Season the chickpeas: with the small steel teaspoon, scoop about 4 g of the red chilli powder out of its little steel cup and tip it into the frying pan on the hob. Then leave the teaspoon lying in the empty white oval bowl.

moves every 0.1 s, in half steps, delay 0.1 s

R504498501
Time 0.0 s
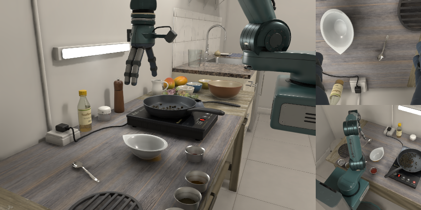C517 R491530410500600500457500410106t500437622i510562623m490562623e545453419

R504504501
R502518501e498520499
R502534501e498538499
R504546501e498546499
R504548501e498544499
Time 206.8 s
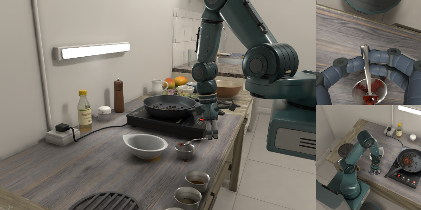C517 R548588442517598489490490401003t500489609i510507608m490507610e547477437

R504498520513472491500
R503496524510470488500
R499496523507472483500
R497494518506476479500
R491496514505478476500
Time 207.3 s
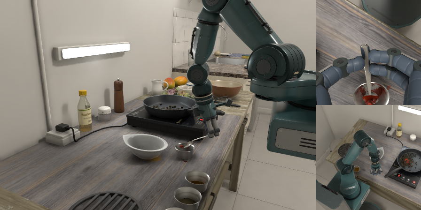C517 R548588448529596504515499401003t500489609i510507608m490507610e544479432

R490498512506480475500
R491500508508486473500
R492502504510490476500
R495506503505494485500t500505496i500498499m500498499
R499508502
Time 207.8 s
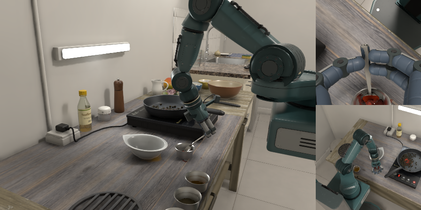C517 R546587450547587514528500404003t500489609i510507608m490507610e535485428

R500504500501500498500
R495500496501500498500
R493498496501500496500
R494498498
R496498499t500505497i500496498m500496498
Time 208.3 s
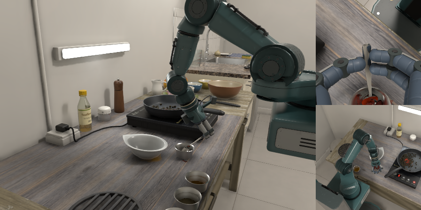C517 R544588449551585515529500404003t500490608i510508609m490507610e533487428

R496500499
R498504499499500504500t500506497i500495497m500495498
R502506501497500510500
R508510502495500517500
R511516504493500523500
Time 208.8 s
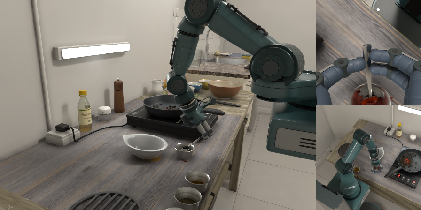C517 R543589449549586515529500404003t500490608i510508609m490507610e533487428

R514516502490500524500
R511514504491500522500
R510512501494504521500
R509508497494506519500
R510506495495508517500
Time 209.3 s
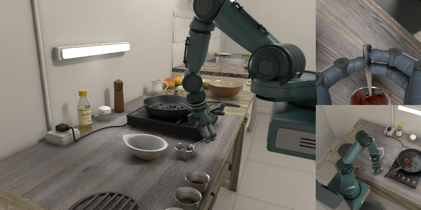C517 R545593449530595508528499404003t500490608i510508609m490507611e539484433

R509504492495512515500
R508498488498516514500
R507492483498518512500
R508486480497522510500
R508480480498524508500t500505497i500494496m500494496
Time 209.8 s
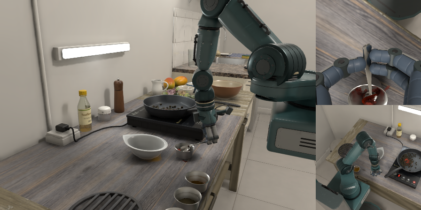C517 R546593445517599502514499401003t500490608i510508609m490507611e544482435

R507478483499520504500e513476485
R507478490500514500500e513480479
R506486494
hold
hold
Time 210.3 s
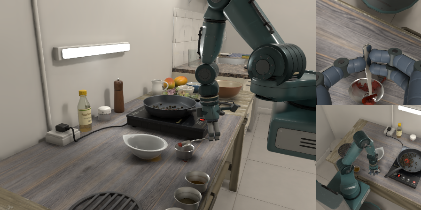C517 R547589442515599499501499400003t500490608i510508609m490507611e547477431

hold
hold
R502498501499500502500
R502492501492504504500t500504498
R504478499481514507500e513480531
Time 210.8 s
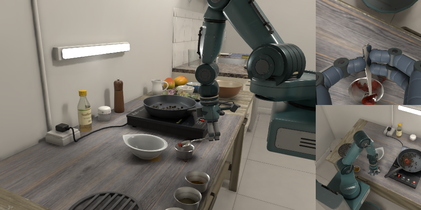C517 R547588442514599499501498400003t500490608i510508609m490507611e547477432

R506464502478520510500e530472520
R501452503485524514500e541470488
R496444507494526513500e540470464
R493440515497528510500i500495497e537474455
R491442531500530506500e530478463
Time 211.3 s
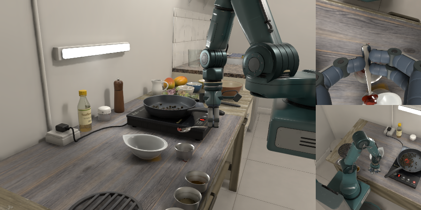C517 R547579442504599485484486402003t500490608i510507609m490507610e555469432

R486448546501532504500e519488479
R484458560501534504500e510496501
R481466569501532503500e502496528
R479478581500528500500e495506544
R481488590499522497500
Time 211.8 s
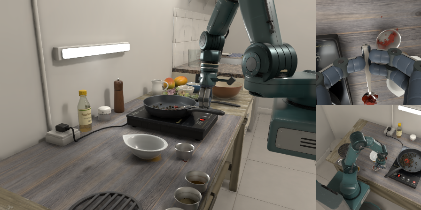C517 R542565457495599486455486412003t500490608i510507609m490507610e560466429

R482494593497516491500
R482494593495512484500
R483490589495506475500
R484486579493500469500
R486482567492496466500
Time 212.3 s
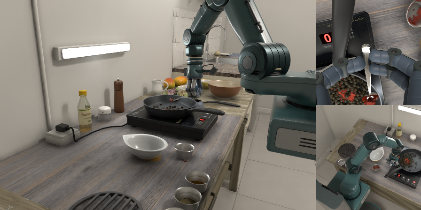C517 R537563481509598482444490418003t500490608i510507609m490507610e554474447

R485480554494494465500
R485480541497490463500
R486482533499488464500
R487486527502486465500
R489488524504482468500
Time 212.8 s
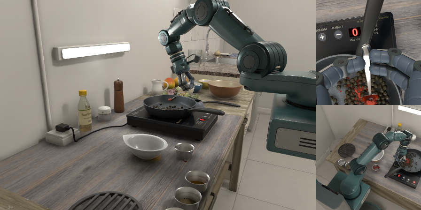C517 R533558493542588479449504414003t500489608i510507609m490507610e543487461

R487490521506478468500
R488490517508476469500
R491492516509474471500
R491492514510474474500
R490494512510472474500
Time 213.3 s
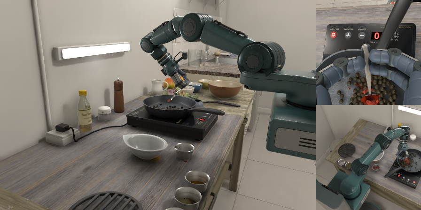C517 R530556499568573496472521407003t500489608i510507609m490507610e533499463

R491494510508472473500
R493494508510472476500
R495494509509470478500
R494494506509468478500
R494496505508468480500
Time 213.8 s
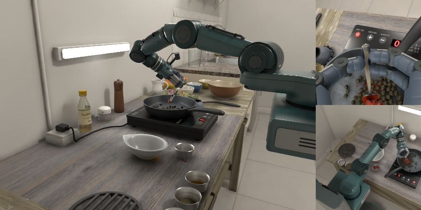C517 R527554502581555521503532405003t500489608i510507609m490507610e527504458

R494496505508466480500
R494494506510466482500
R494496505510466482500
R496496505509466484500
R499496504508474488500
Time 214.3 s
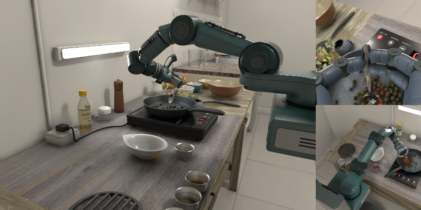C517 R525552504578537550538536415003t500489608i510507609m490507610e524501451

R501498503504486495500
hold
hold
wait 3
R504498499
hold
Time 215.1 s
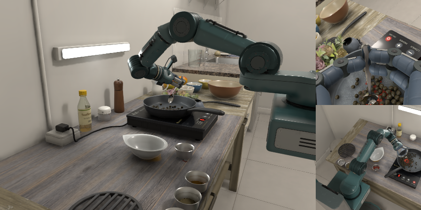C517 R525552504574533558547537420003t500489608i510507609m490507610e523499449

R504498499
hold
hold
R507494490498514508500
R512488481496528513500
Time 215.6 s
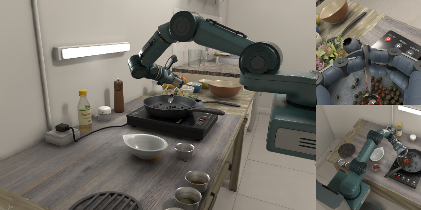C517 R525552504575534557546537419003t500489608i510507609m490507610e523499448

R514486475493532517500
R515486473493532517500
R515486471492532519500
R514490469490532518500
R514494467490532518500
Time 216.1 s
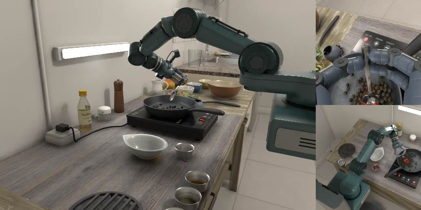C517 R528549496581549532515536408003t500489608i510507609m490507610e526496450

R515496465491532516500
R514498460489532515500
R514500456488532517500
R513502452488532517500
R513502450488532517500
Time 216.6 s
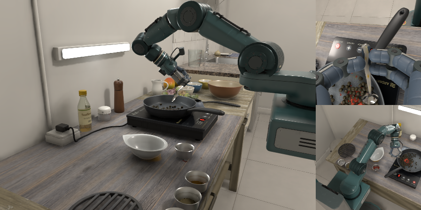C517 R530549485577563503482527405003t500489608i510507609m490507610e529492452

R515502446486532517500e518478491
R516502442486532517500
R517502432488530517500
R520502427488530517500
R527508418486530517500
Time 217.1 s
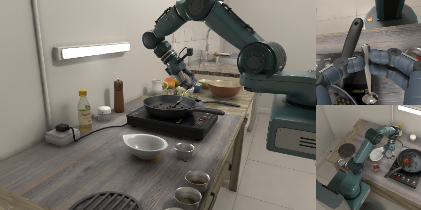C517 R534550468564573476453512412003t500489608i510507609m490507610e535484448

R532518411488530517500
R532528409489528515500i500496498
R533536412491526516500
R530546417494520513500
R525552424497514510500
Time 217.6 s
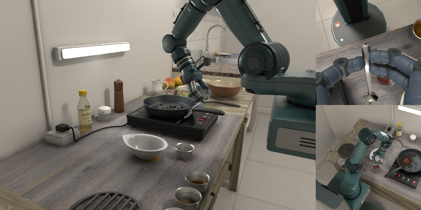C517 R541557444544578455432496427003t500489608i510507609m490507610e544474440

R519558439500506508500
R512560455502502507500
R506558468503500505500
R505550478
R504528489501500503500
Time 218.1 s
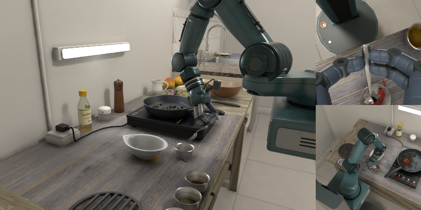C517 R544573430537580453429492430003t500489608i510507609m490507610e542476438

R503508497
hold
hold
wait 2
R501500503
R499500502
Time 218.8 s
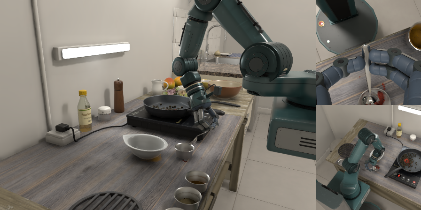C517 R544576429537581454429492430003t500489608i510507609m490507610e540478438

hold
hold
hold
R494510498501514503500t500506497m500494495
R487520494503526503500m500493495
R484524491505532504500
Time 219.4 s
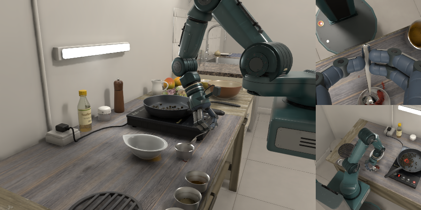C517 R543577429535581453427492432003t500489609i510507609m490507610e540478439

R482526490505532504500m500494496
R481526492505532504500t500503498i500498499m500496497
R483526495503532503500
R482524497503532503500
R484524499503530503500
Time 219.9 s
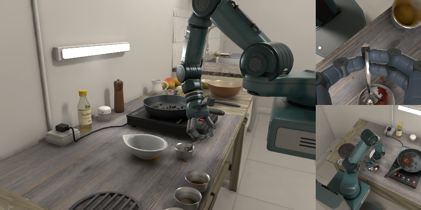C517 R538583427520584449412492453003t500489609i510507609m490507610e539482442

R492518500501518503500
R499512502
R508504509500488500500
R514500515500474500500
R516498515500470500500
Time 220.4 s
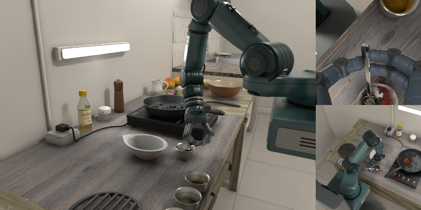C517 R535588427512584448406492466003t500489609i510507608m490507609e539485445

R516498515500470500500
R516498517500468500500
R517500518500464500500
R517500520500462500500t500504497
R515500519500460500500
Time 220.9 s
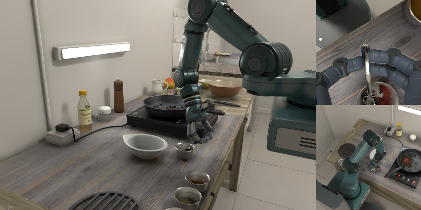C517 R539588431527584453421492440003t500489609i510507608m490507609e537486445

R514498521500460500500
R512498521500460500500
R512500523500460500500
R510500522500462500500e492506485
R509498524500462500500
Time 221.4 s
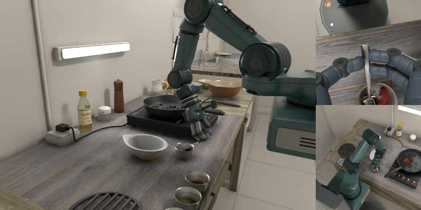C517 R542588437542584466448492415003t500489609i510507608m490507609e534486443

R507498523500460500500
R505500525500460500500m500497499
R503500524500460500500
R501500523500460500500
R499500523500460500500
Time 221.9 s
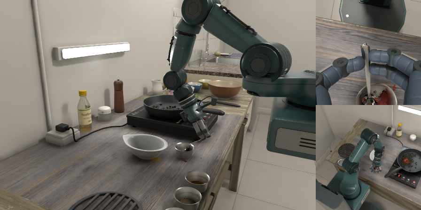C517 R544588444551584483481491402003t500489609i510507609m490507609e532487440

R497498522500462500500
R497498522500464500500
R495500522500464500500
R494500519500464500500
R494498519500464500500
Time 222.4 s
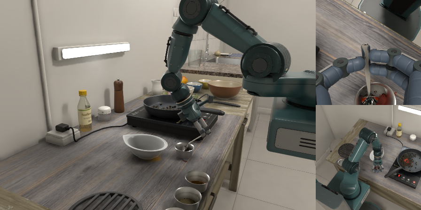C517 R542588450554584501516491402003t500489608i510507609m490507610e529487437

R493498517500464500500
R491500516500464500500
R491500516501468503500
R496500511501480503500
R501498504500492500500
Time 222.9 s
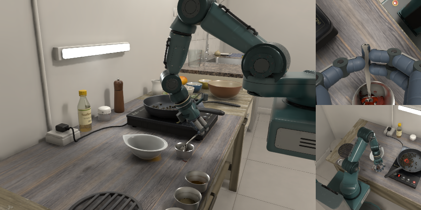C517 R540588455551584518546491412003t500489608i510507609m490507610e528486434

hold
hold
hold
hold
hold
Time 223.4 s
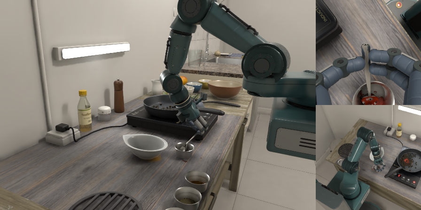C517 R539588455550584520549491413003t500489608i510507609m490507610e528486434

hold
hold
hold
hold
hold
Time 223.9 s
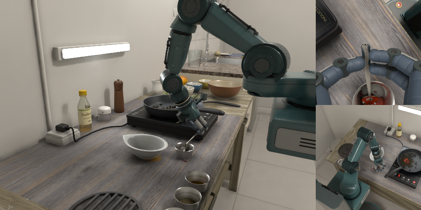C517 R539588455550584520549491413003t500489608i510507609m490507610e528486434

hold
hold
hold
hold
hold
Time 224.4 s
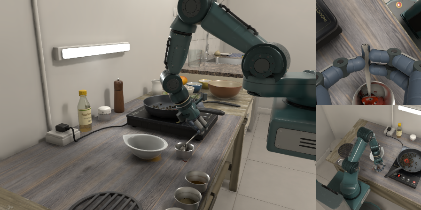C517 R539588455550584520549491413003t500489608i510507609m490507610e528486434

hold
hold
hold
hold
hold
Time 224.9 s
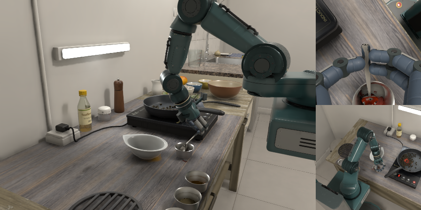C517 R539588455550584520549491413003t500489608i510507609m490507610e528486434

hold
hold
hold
hold
hold
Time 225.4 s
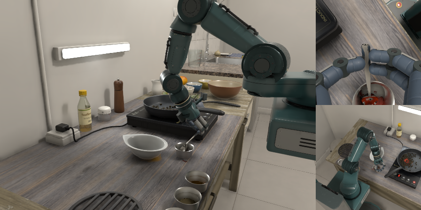C517 R539588455550584520549491413003t500489608i510507609m490507610e528486434

hold
hold
hold
hold
hold
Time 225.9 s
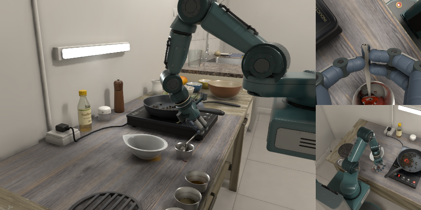C517 R539588455550584520549491413003t500489608i510507609m490507610e528486434

hold
hold
hold
hold
hold
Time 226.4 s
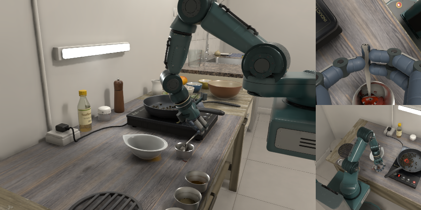C517 R539588455550584520549491413003t500489608i510507609m490507610e528486434

hold
hold
hold
hold
hold
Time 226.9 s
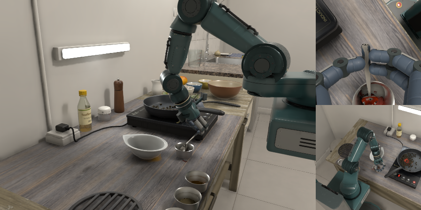C517 R539588455550584520549491413003t500489608i510507609m490507610e528486434

hold
Ri500497498m500498499
hold
hold
hold
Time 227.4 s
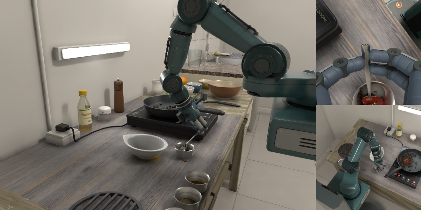C517 R539588455550584520549491413003t500489608i510507609m490507610e528486434

hold
hold
hold
hold
hold
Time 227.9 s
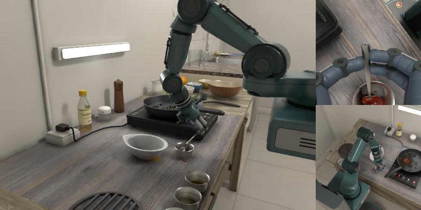C517 R539588455550584520549491413003t500489608i510507609m490507610e528486434

hold
hold
hold
hold
hold
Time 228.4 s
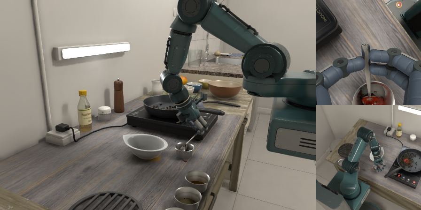C517 R539588455550584520549491413003t500489608i510507609m490507610e528486434

hold
hold
hold
hold
hold
hold
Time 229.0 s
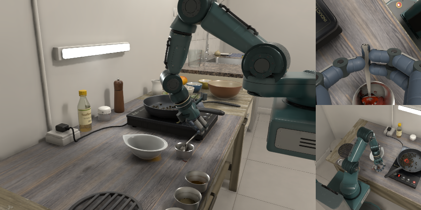C517 R539588455550584520549491413003t500489608i510507609m490507610e528486434

hold
hold
hold
hold
Rt500505497m500498500
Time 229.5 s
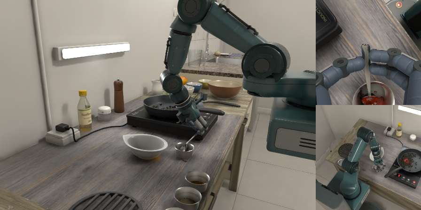C517 R539588455550584520549491413003t500489608i510507609m490507610e528486434

hold
hold
hold
hold
hold
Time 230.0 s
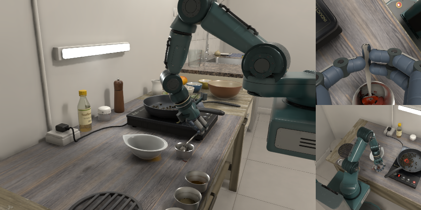C517 R539588455550584520549491413003t500490608i510508609m490507610e528486434

hold
hold
hold
hold
hold
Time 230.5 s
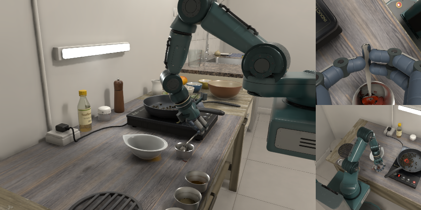C517 R539588455550584520549491413003t500490608i510508609m490507610e528486434

hold
hold
hold
hold
hold
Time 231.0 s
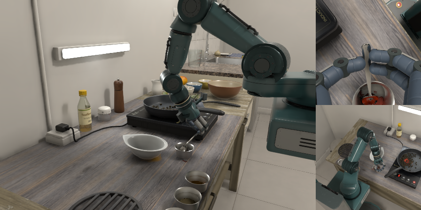C517 R539588455550584520549491413003t500490608i510508609m490507610e528486434

hold
hold
hold
hold
hold
